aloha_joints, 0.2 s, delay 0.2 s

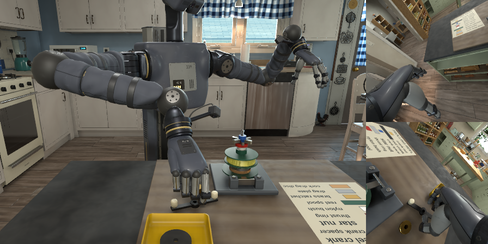R joints 95 52 -107 105 53 -64 77, 592 -251 30, 0 0 -100, 98 -19 0, 17, tips 17 24 107, 17 70 108, 7 43 74, -10 41 66, -22 39 60. L joints -12 73 51 127 82 -98 24, 378 425 211, 0 0 -100, -100 0 0, 96, tips 15 12 123, 21 -106 124, 4 -106 125, -13 -107 122, -28 -104 102. Torso joints 582. Base. Camera 989 -514 344, -83 49 -28, 51 86 0
[-0.202, 1.277, 0.898, 2.219, 1.434, -1.709, 0.413, 1.00, 0.015, 0.012, 0.123, 0.021, -0.106, 0.124, 0.004, -0.106, 0.125, -0.013, -0.107, 0.122, -0.028, -0.104, 0.102, 1.661, 0.909, -1.866, 1.835, 0.921, -1.112, 1.338, 0.18, 0.017, 0.024, 0.107, 0.017, 0.070, 0.108, 0.007, 0.043, 0.074, -0.010, 0.041, 0.066, -0.022, 0.039, 0.060, 0.582, 0.000, 0.000, 0.000]

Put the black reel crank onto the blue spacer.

[-0.202, 1.277, 0.898, 2.219, 1.434, -1.710, 0.413, 1.00, 0.015, 0.012, 0.123, 0.021, -0.106, 0.124, 0.004, -0.106, 0.125, -0.013, -0.107, 0.122, -0.028, -0.104, 0.102, 1.625, 0.904, -1.872, 1.828, 0.883, -1.093, 1.362, 0.10, 0.017, 0.029, 0.107, 0.017, 0.063, 0.108, 0.007, 0.043, 0.073, -0.010, 0.041, 0.066, -0.021, 0.039, 0.059, 0.582, 0.000, 0.000, 0.000]
